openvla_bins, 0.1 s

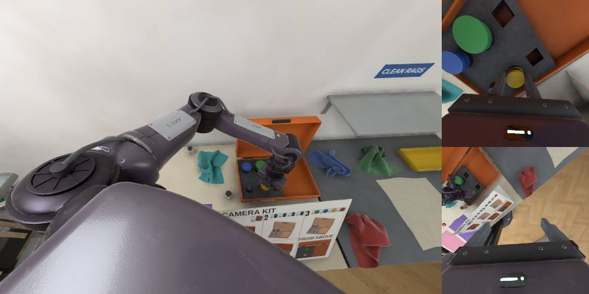R 463 94 175, 0 58 81, 85 43 -30, 110. L 209 179 688, 0 59 81, 75 54 -39, 39. Base. Head 32 54. Camera 735, 0 -58 -81

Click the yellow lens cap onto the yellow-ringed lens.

128 128 128 128 128 128 255 127 128 127 128 128 128 61 128 128 128 128 128
